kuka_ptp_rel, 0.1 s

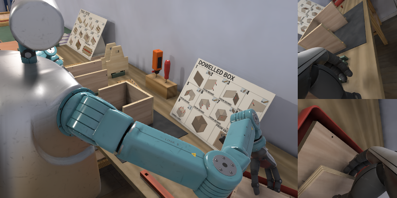R joints 48 62 -43 86 36 -98 22, 426 -558 70, -58 -37 -72, 79 -45 -41, 51, tips 15 14 125, 21 79 125, 4 81 125. L joints 32 54 -10 77 90 -93 -75, 449 425 64, -1 0 -100, -27 96 0, 37, tips 14 -21 125, 21 -72 125, 4 -72 125. Torso joints 338. Base. Camera -306 -689 739, 69 55 -48, 63 -78 1

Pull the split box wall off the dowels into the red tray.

R: PTP_REL {A1 1.04, A2 -1.14, A3 -0.21, A4 -1.34, A5 -0.63, A6 -0.22, A7 -0.62}
R: GRIP(48.9)
L: GRIP(36.4)
